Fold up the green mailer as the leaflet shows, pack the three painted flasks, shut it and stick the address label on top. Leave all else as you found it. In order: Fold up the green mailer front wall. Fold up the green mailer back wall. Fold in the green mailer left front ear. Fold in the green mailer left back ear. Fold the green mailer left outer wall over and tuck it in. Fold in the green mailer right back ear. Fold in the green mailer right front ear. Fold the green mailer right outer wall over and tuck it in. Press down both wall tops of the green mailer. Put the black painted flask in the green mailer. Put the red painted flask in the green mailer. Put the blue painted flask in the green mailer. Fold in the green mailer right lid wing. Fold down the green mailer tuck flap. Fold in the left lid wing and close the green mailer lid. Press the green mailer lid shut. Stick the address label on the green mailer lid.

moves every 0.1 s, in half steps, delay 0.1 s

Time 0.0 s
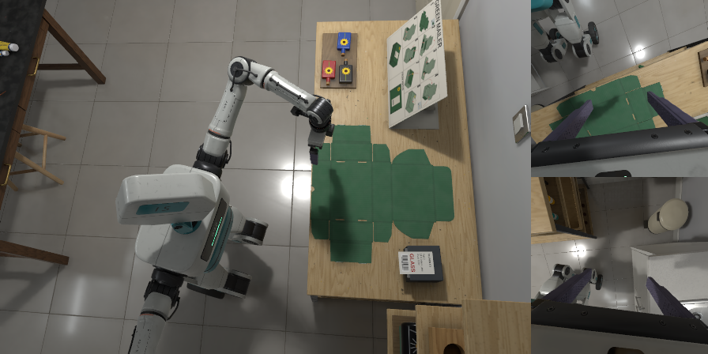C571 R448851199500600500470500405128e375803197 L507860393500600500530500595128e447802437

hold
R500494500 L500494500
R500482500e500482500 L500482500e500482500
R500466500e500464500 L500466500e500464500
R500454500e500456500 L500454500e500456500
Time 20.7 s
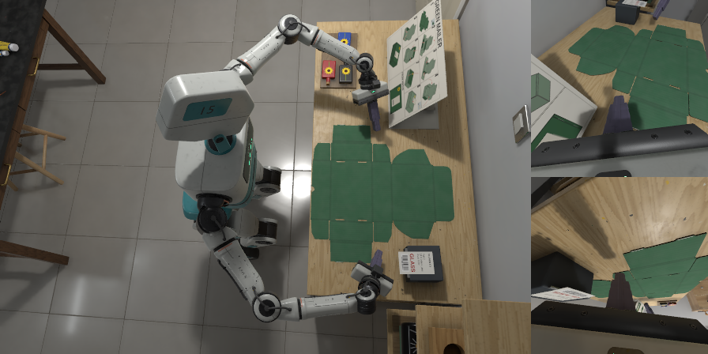C571 R556898302529571565415488551000e462842255 L564898420520570432409487461000e484830493

R494524500 L493524501
R486510499 L484510500
R476502503 L479502503
R466502503 L467502502
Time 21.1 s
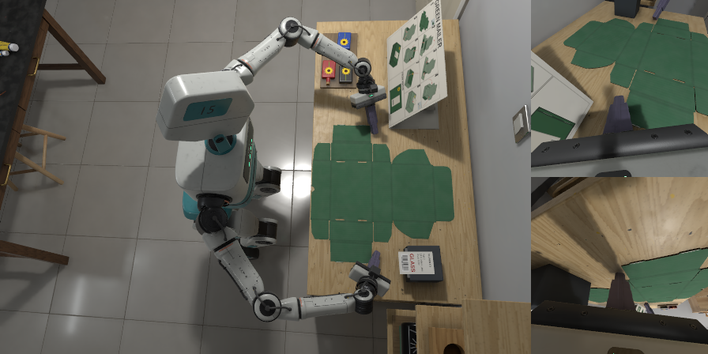C571 R555902302529570565415488551000e461843254 L563902420520570432409487461000e483831494

R460502503 L460502503e479486521
R457502503 L456502504
R457502503 L456502504
R456504504 L456502504
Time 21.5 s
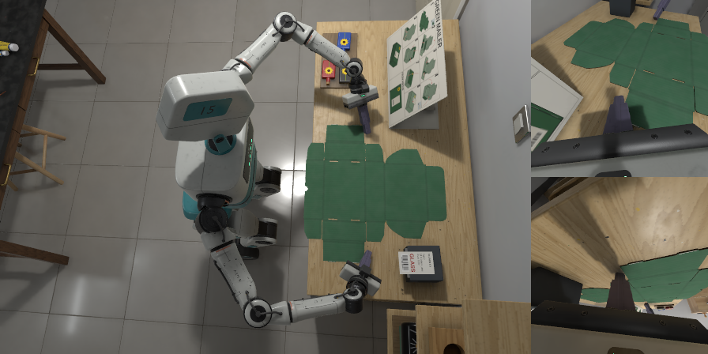C571 R547902302530570564415489552000e453842250 L555902421521570432409488460000e478829499

R463504503 L462502502
R477504501 L477502501
R493492501 L491488502500500503500
R503458500 L495450510495496507500
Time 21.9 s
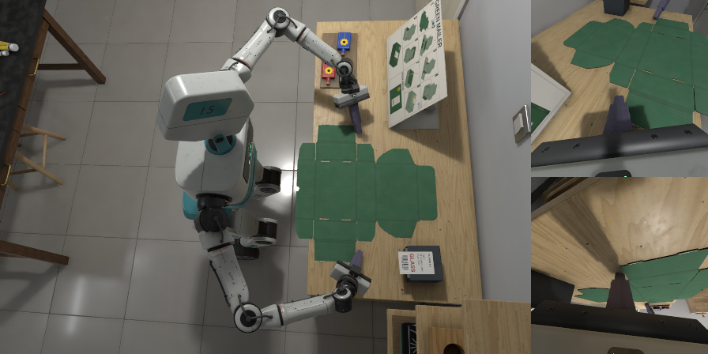C571 R540902303530570565415489552000e447840247 L547902422520570432409488460000e473828503

R507428499505502503510 L484418512485492513510
R496430498516510510508 L441428506471484525509
R489448499529520517512 L406448500462476536513
R485462498535524522500 L393460496458474540500
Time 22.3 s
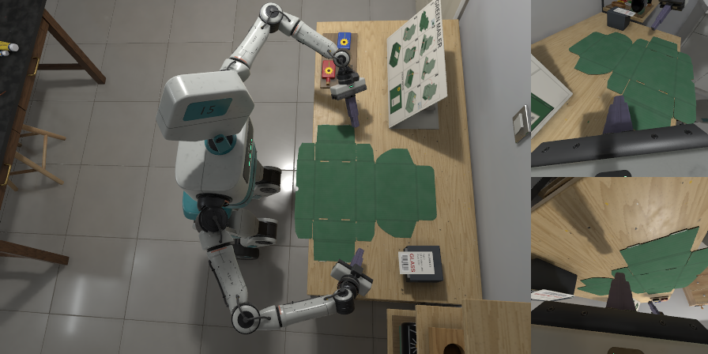C571 R539891303529568567417482554000e446837246 L541889423518564425414473456008e464826507

R482468497538524525518e476490491 L391464494455474540508
R480472496539522527500e478494493 L391472494455474542500
R480472496539520527506 L394482492455472542505
R480474496539518530500 L400498486455472542500
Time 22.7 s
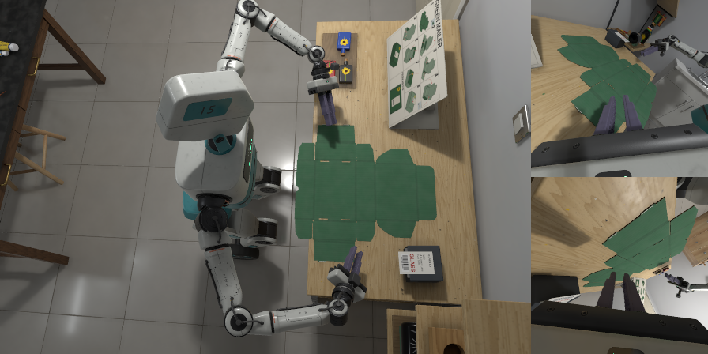C571 R536883302531553579434452558018e440836244 L517881422519542411438435456018e442827515

R480472496540518531507 L406514481453474541504
R480470496540516531500 L412532476452474542500
R480470496540512531506 L417544472455474542504
R479472494539510532500 L424554471456474541500
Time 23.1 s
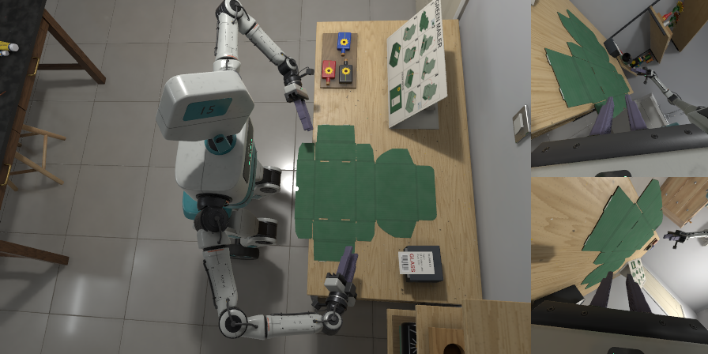C571 R531877301532535588457423546031e436836243 L496884418530517406471408475027e429825516

R479472494539508532506 L440566468462476536500e597548487
R479472494540506534500 L474582459479484524500e605580474
R479472494540504534507 L500578452491492511500e574590469
R479470494539500535500 L505544469e531554481
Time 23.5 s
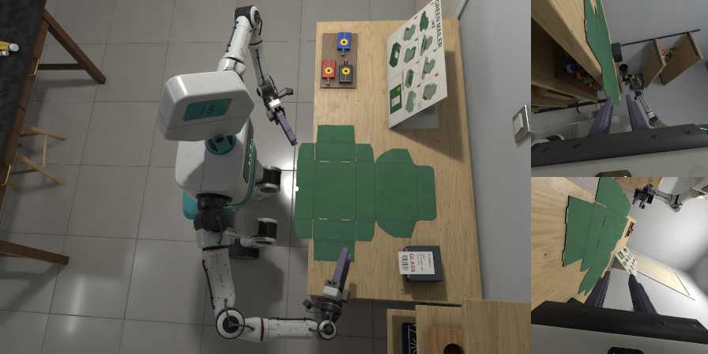C571 R526869299532513594485403518050e433837242 L484901408544500410499400500031e450842511

R480474496535498531500 L502514493501500502500
R489486496519500515500
hold
R500500500500500500500
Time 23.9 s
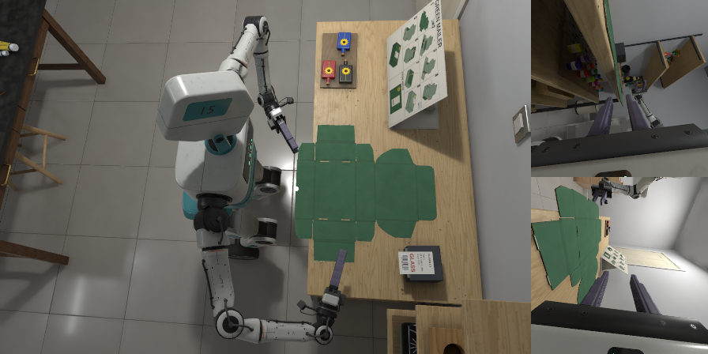C571 R523865298531499595503400499050e432838242 L484904406545500410500400500031e450843510

hold
L502500493500500500497
L511498470500500500497
L519498446
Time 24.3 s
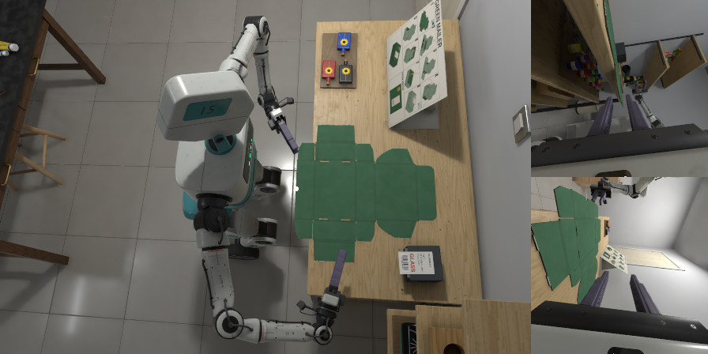C571 R523865298531499595503400498050e432838242 L485904405544500410500400500030e451843510

L523500438
L522502443500500500494
L519500454
L515500468500500500494
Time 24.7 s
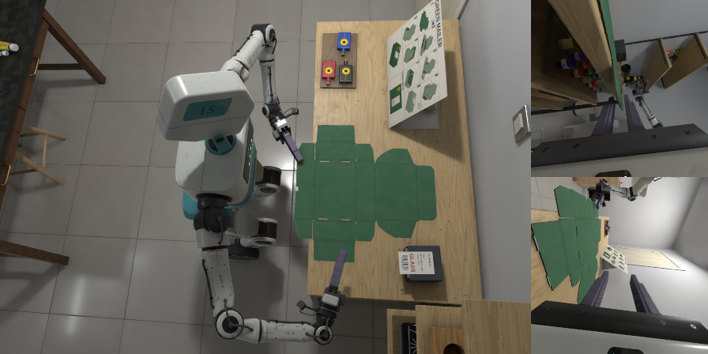C571 R523865298531499595503400499050e432838242 L490904392544499410500400501022e457850506

L508500482
L503502495501500502484
L502500499
L502500499
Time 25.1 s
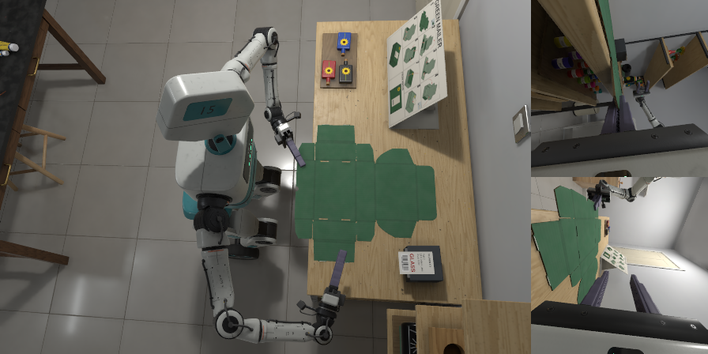C571 R523865298531499595503400499050e432838242 L491904389544500410500400500002e459853504

hold
hold
hold
L501490502499502498500
L502458509499512496500
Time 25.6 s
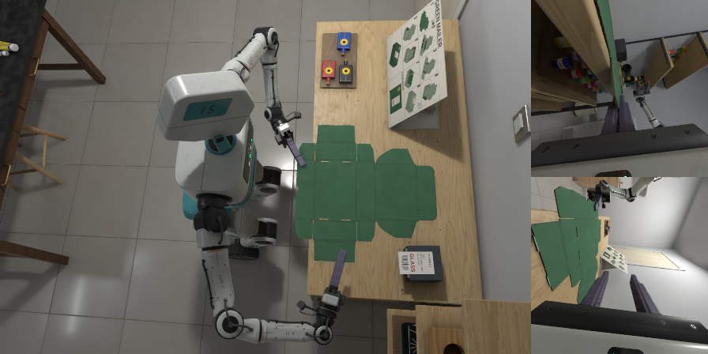C571 R523865298531499595503400499050e432838242 L491904389544500410500400500002e459853504

L503428516498520494500e493436525
L504416520496522493500e486430526
L506416522495522491500
L506416522495522491500
